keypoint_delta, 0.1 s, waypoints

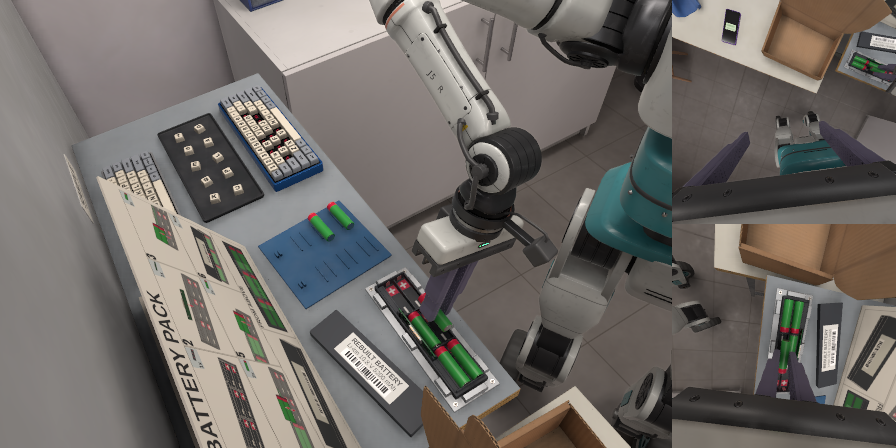R 88 669 394, -23 97 -11, -84 -25 -48, 15. L 471 393 267, 0 100 0, -85 0 52, 128. Base. Camera 719, -6 77 64, 100 8 0

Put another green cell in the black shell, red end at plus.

R502502495498498497507501503 L500500501499499499499500499 B500500500
